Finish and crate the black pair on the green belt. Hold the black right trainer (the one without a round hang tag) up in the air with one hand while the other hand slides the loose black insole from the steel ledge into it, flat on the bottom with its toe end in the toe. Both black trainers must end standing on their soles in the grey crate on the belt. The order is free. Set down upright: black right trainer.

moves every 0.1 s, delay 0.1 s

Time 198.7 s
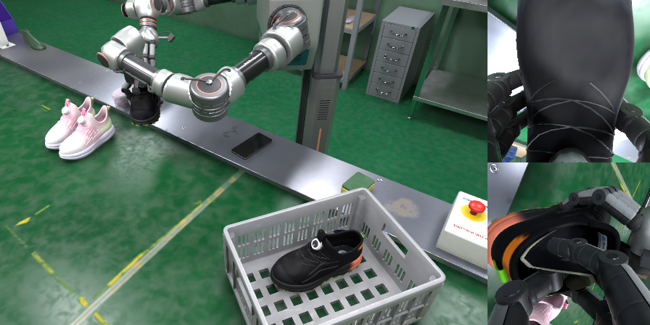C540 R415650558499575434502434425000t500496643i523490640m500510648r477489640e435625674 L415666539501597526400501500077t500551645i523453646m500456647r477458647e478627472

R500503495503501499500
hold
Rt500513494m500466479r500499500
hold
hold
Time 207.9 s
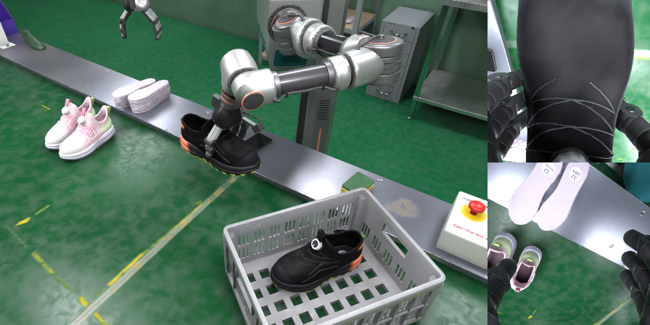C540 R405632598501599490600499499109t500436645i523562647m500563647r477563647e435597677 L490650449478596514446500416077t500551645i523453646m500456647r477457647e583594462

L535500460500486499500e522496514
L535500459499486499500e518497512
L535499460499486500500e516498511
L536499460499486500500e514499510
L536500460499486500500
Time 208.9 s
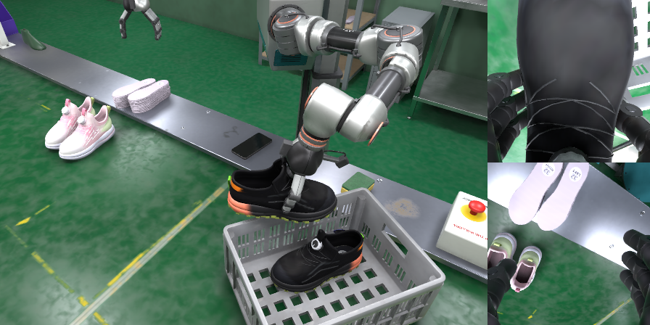C540 R405632597501599490600499499109t500436645i523562647m500563647r477563647e435597677 L529650403474596501497500400077t500551645i523453646m500456647r477457647e594593470

L535500460499486499500e493506493
L535500459499486499500
L534499459499486500500
L533499461499486499500
L530500464499487499500
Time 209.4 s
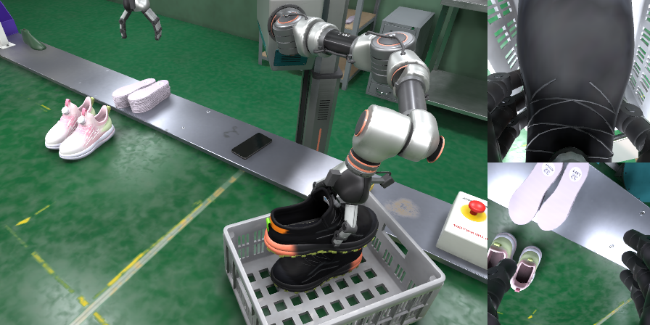C540 R405632597501599490600499499109t500436645i523562647m500563647r477563647e435597677 L549650381475597495523501403077t500551645i523453646m500456647r477457647e588596464

L525500468499489499500
L518499478499492499500
L510499487499495499500
L504499494
hold
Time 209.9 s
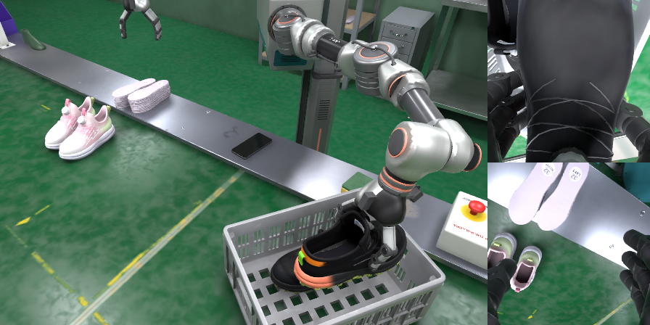C540 R405632597501599490600499499109t500436645i523562647m500563647r477563647e435597677 L558650370476597491536500407077t500551645i523453646m500456647r477457647e578600459

hold
L499506500
L500516500
L500529500
L499540500
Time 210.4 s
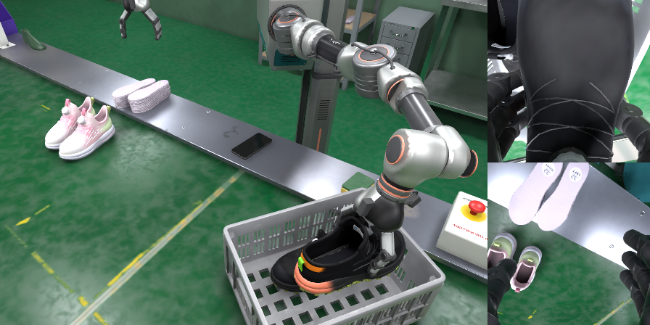C540 R405632598501599490600499499109t500436645i523562647m500563647r477563647e435597677 L558658370476597491536500407077t500551645i523453646m500456647r477457647e579603459

L499547500
L500549501
L500548501
L500546501
L500538501
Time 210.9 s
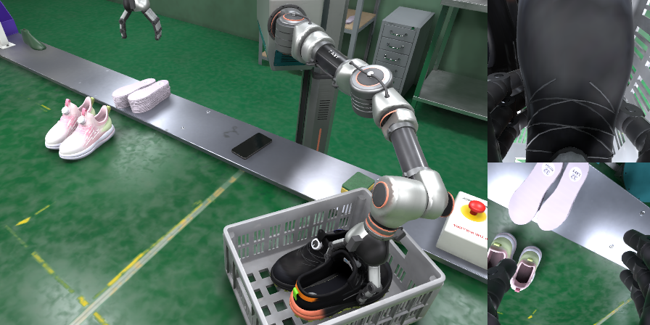C540 R405632597501599490600499499109t500436645i523562647m500563647r477563647e435597677 L558685370476597491536500407077t500551645i523453646m500456647r477457647e578617458

L500530500
L500521500
L500513500
L500508501
L501504501
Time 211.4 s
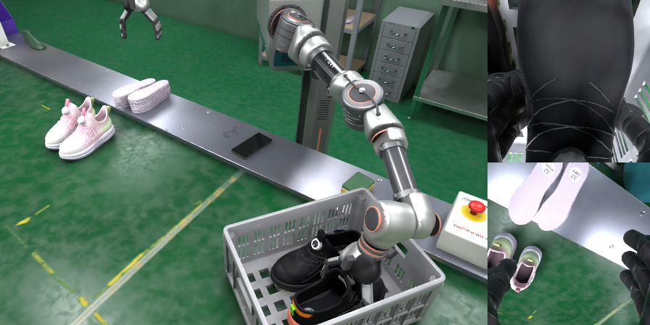C540 R405632597501599490600499499109t500436645i523562647m500563647r477563647e435597677 L558697370476597490536500407077t500551645i523453646m500456647r477457647e576624458

L501501500500500501500
hold
hold
hold
L500501500t500483500i500509500m500509500r500509499
L500502500t500499500i500500501m500500501r500500501
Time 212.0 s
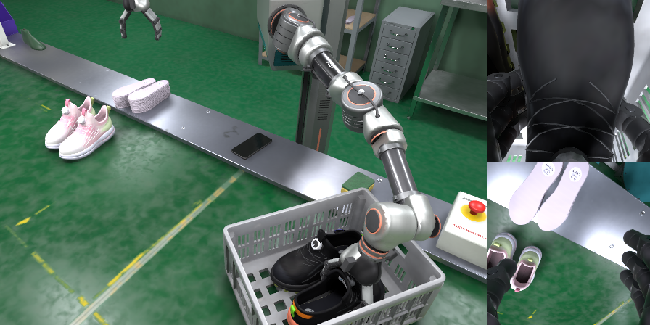C540 R405632598501599490600499499109t500436645i523562647m500563647r477563647e435597677 L558697370475596490536500407077t500551645i523453646m500456647r477457647e575625458

Lt500501500i500499500m500499500r500499500
Lt500501500i500498500m500498500r500498500
Lt500501500i500498500m500498500r500498500
L500500500t500502500i500497500m500497500r500497500
L500495500t500504500i500494500m500493500r500492500
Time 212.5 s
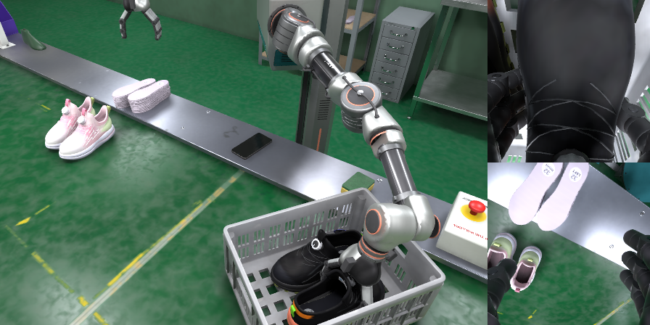C540 R405632598501599490600499499109t500436645i523562647m500563647r477563647e435597677 L558698370475596490536500407083t500554645i523450647m500453647r477455647e575625458

L500488501i500496500
L499477501t500501500i500498500
L500467501t500499501e510481503
L499458502t500498500e511477502
L500452502e510474505
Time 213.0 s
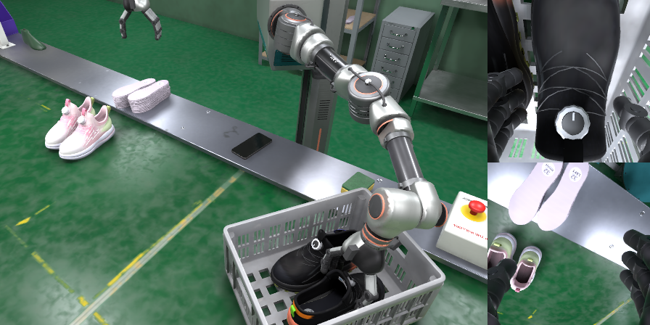C540 R405632598501599490600499499109t500436645i523562647m500563647r477563647e435597677 L558683371476597490536500407091t500555645i523447647m500447647r477448647e580616459

L501450503
L501451505t500503500i500498500m500497500r500497500
L505454510t500508500i500493500m500493500r500492500
L510458515
L513464518
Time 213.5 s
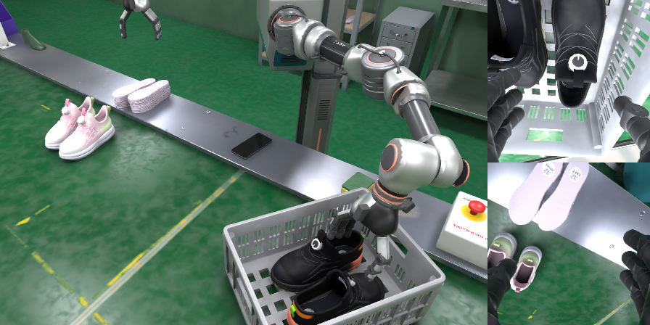C540 R404632598501599490600499499109t500436645i523562647m500563647r477563647e435597677 L560657375476597490536499407100t500560645i523441647m500442647r477442647e587601463

L513472519
L510482514
L506490508
L503496504
hold
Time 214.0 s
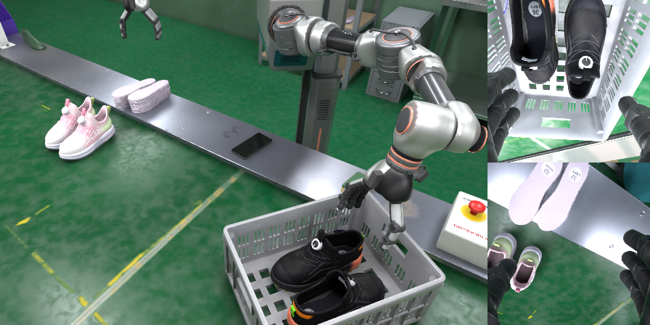C540 R405632598501599490600499499109t500436645i523562647m500563647r477563647e435597677 L564647382476597490536500407104t500562645i523440647m500440647r477440647e594595469

hold
hold
hold
hold
hold
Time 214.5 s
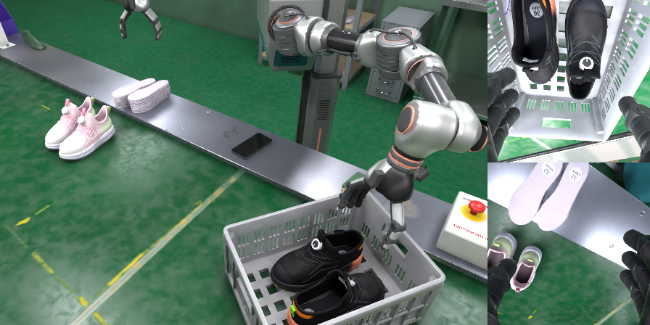C540 R405632598501599490600499499109t500436645i523562647m500563647r477563647e435597677 L565647382475596491536500407104t500562645i523440647m500440647r477440647e594595469

hold
hold
hold
